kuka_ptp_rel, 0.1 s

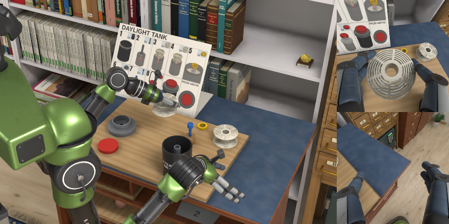R joints 13 0 133 32 -80 92, 571 -299 141, 69 -31 -66, -41 -91 0, 124, tips 0 -71 145, 12 70 146, -12 70 147. L joints -6 18 116 31 -80 92, 681 118 183, 77 7 -63, 8 -100 -1, 69, tips 0 45 145, 12 -43 147, -12 -39 146. Torso joints 570. Camera -373 -1104 1313, 53 61 -59, 75 -66 -1

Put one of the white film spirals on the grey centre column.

R: GRIP(123.8)
L: PTP_REL {A1 -2.09, A2 -0.74, A3 1.20, A4 0.23, A5 -0.60, A6 0.01}
L: GRIP(54.6)
